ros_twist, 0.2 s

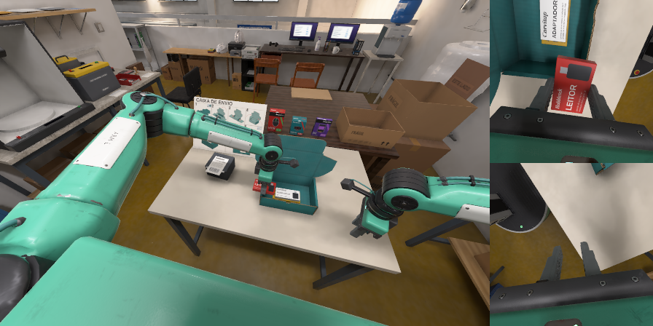R 409 -267 178, -1 0 -100, 94 -34 -1, 30. L 539 33 126, -1 1 -100, -100 3 1, 53. Base. Camera 134 18 683, 67 16 -73, 24 -97 0

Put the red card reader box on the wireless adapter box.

right_twist: {linear: {x: 0.001, y: -0.002, z: -0.001}, angular: {x: 0.00, y: 0.00, z: 0.00}}
right_gripper: {position: 0.030}
left_twist: {linear: {x: 0.112, y: -0.251, z: -0.029}, angular: {x: 0.00, y: 0.00, z: 0.13}}
left_gripper: {position: 0.044}
cmd_vel: {linear: {x: 0.000, y: 0.000}, angular: {z: 0.00}}
